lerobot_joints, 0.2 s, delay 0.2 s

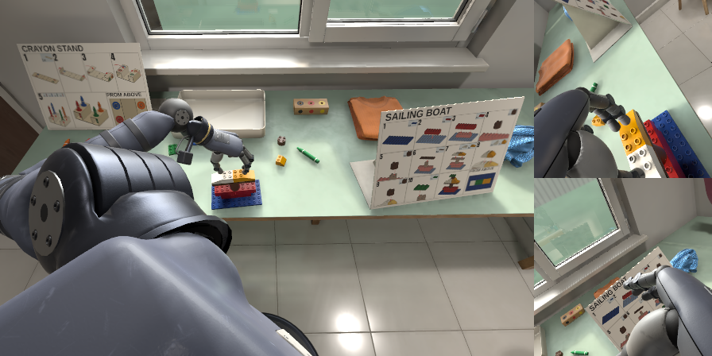R joints 47 26 -18 126 -124 83 -102, 500 -46 1236, 4 85 -53, 100 -2 3, 96, tips 15 -12 123, 21 106 124, 4 106 125, -13 107 122, -28 104 102. L joints -47 48 39 116 82 -61 -45, 312 447 886, 0 3 -100, -82 57 2, 53, tips 15 -13 124, 24 -81 125, 7 -81 125, -10 -41 65, -22 -40 59. Torso joints 754. Base. Head 49 54. Camera 98 55 1455, 38 44 -81, 75 -66 0
{"right_j1.pos": 46.7, "right_j2.pos": 25.7, "right_j3.pos": -18.2, "right_j4.pos": 126.1, "right_j5.pos": -123.7, "right_j6.pos": 83.2, "right_j7.pos": -102.0, "right_grip.pos": 100, "right_thumb_x.pos": 14.9, "right_thumb_y.pos": -12.0, "right_thumb_z.pos": 123.1, "right_index_x.pos": 21.1, "right_index_y.pos": 105.6, "right_index_z.pos": 124.2, "right_middle_x.pos": 3.9, "right_middle_y.pos": 106.3, "right_middle_z.pos": 125.3, "right_ring_x.pos": -12.5, "right_ring_y.pos": 106.7, "right_ring_z.pos": 121.6, "right_little_x.pos": -28.1, "right_little_y.pos": 104.4, "right_little_z.pos": 102.2, "left_j1.pos": -46.5, "left_j2.pos": 47.6, "left_j3.pos": 39.5, "left_j4.pos": 116.2, "left_j5.pos": 81.9, "left_j6.pos": -61.0, "left_j7.pos": -44.5, "left_grip.pos": 55, "left_thumb_x.pos": 15.0, "left_thumb_y.pos": -13.1, "left_thumb_z.pos": 124.2, "left_index_x.pos": 23.9, "left_index_y.pos": -80.6, "left_index_z.pos": 125.4, "left_middle_x.pos": 6.7, "left_middle_y.pos": -80.6, "left_middle_z.pos": 124.9, "left_ring_x.pos": -9.9, "left_ring_y.pos": -40.7, "left_ring_z.pos": 65.4, "left_little_x.pos": -21.6, "left_little_y.pos": -39.6, "left_little_z.pos": 59.1, "t1.pos": 753.6, "forward.pos": 0.0, "left.pos": 0.0, "turn_left.pos": 0.0, "pan.pos": 48.7, "tilt.pos": 54.5}

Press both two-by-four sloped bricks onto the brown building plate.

{"right_j1.pos": 46.7, "right_j2.pos": 25.7, "right_j3.pos": -18.1, "right_j4.pos": 126.1, "right_j5.pos": -123.6, "right_j6.pos": 83.2, "right_j7.pos": -102.0, "right_grip.pos": 100, "right_thumb_x.pos": 14.9, "right_thumb_y.pos": -12.0, "right_thumb_z.pos": 123.1, "right_index_x.pos": 21.1, "right_index_y.pos": 105.6, "right_index_z.pos": 124.3, "right_middle_x.pos": 3.9, "right_middle_y.pos": 106.3, "right_middle_z.pos": 125.3, "right_ring_x.pos": -12.6, "right_ring_y.pos": 106.7, "right_ring_z.pos": 121.6, "right_little_x.pos": -28.2, "right_little_y.pos": 104.3, "right_little_z.pos": 102.2, "left_j1.pos": -45.9, "left_j2.pos": 47.3, "left_j3.pos": 37.7, "left_j4.pos": 115.2, "left_j5.pos": 81.2, "left_j6.pos": -59.9, "left_j7.pos": -45.4, "left_grip.pos": 54, "left_thumb_x.pos": 14.5, "left_thumb_y.pos": -12.6, "left_thumb_z.pos": 124.2, "left_index_x.pos": 23.9, "left_index_y.pos": -81.0, "left_index_z.pos": 125.4, "left_middle_x.pos": 6.7, "left_middle_y.pos": -80.7, "left_middle_z.pos": 124.9, "left_ring_x.pos": -9.9, "left_ring_y.pos": -40.6, "left_ring_z.pos": 64.7, "left_little_x.pos": -21.3, "left_little_y.pos": -39.5, "left_little_z.pos": 58.6, "t1.pos": 753.6, "forward.pos": 0.0, "left.pos": 0.1, "turn_left.pos": 0.0, "pan.pos": 48.7, "tilt.pos": 54.5}
